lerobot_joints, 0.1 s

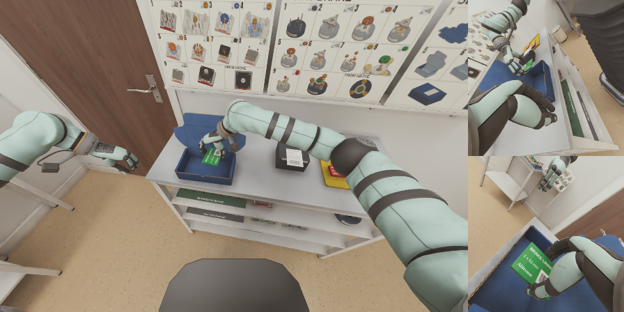R joints 75 26 -61 83 97 -71 12, 492 77 120, -1 -1 -100, 27 96 -1, 53, tips 13 6 105, 18 71 105, 4 72 105. L joints 23 77 -13 104 136 -89 -29, 410 341 137, 0 0 -100, -22 98 0, 2, tips 13 -32 104, 18 -47 106, 3 -47 105. Torso joints 285. Base. Head 0 45. Camera 118 2 550, 65 0 -76, 0 -100 0
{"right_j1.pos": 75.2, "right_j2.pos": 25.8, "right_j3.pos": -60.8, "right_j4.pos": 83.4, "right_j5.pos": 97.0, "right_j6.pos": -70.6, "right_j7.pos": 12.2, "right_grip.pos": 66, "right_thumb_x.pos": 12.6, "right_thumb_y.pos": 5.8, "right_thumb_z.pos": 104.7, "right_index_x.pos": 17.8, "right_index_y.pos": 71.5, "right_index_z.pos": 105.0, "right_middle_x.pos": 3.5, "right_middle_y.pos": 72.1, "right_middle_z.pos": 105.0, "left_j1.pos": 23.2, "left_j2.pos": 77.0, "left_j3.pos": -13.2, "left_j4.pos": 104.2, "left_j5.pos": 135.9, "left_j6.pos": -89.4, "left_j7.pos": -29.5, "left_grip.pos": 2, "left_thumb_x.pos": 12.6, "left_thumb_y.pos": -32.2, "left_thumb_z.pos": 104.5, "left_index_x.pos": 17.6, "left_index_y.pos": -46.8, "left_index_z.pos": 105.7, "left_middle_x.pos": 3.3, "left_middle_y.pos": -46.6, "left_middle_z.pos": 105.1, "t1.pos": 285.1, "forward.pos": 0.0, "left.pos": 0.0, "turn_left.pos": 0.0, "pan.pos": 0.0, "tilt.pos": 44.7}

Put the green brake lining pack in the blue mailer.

{"right_j1.pos": 77.7, "right_j2.pos": 17.0, "right_j3.pos": -60.9, "right_j4.pos": 71.8, "right_j5.pos": 96.0, "right_j6.pos": -68.8, "right_j7.pos": 7.9, "right_grip.pos": 48, "right_thumb_x.pos": 13.4, "right_thumb_y.pos": 19.0, "right_thumb_z.pos": 103.9, "right_index_x.pos": 17.6, "right_index_y.pos": 63.4, "right_index_z.pos": 104.5, "right_middle_x.pos": 3.5, "right_middle_y.pos": 67.3, "right_middle_z.pos": 104.1, "left_j1.pos": 23.2, "left_j2.pos": 77.0, "left_j3.pos": -13.2, "left_j4.pos": 104.2, "left_j5.pos": 135.9, "left_j6.pos": -89.4, "left_j7.pos": -29.5, "left_grip.pos": 3, "left_thumb_x.pos": 12.7, "left_thumb_y.pos": -32.2, "left_thumb_z.pos": 104.5, "left_index_x.pos": 17.6, "left_index_y.pos": -46.7, "left_index_z.pos": 105.7, "left_middle_x.pos": 3.3, "left_middle_y.pos": -46.7, "left_middle_z.pos": 105.1, "t1.pos": 285.1, "forward.pos": 0.0, "left.pos": 0.0, "turn_left.pos": 0.0, "pan.pos": 0.0, "tilt.pos": 44.7}
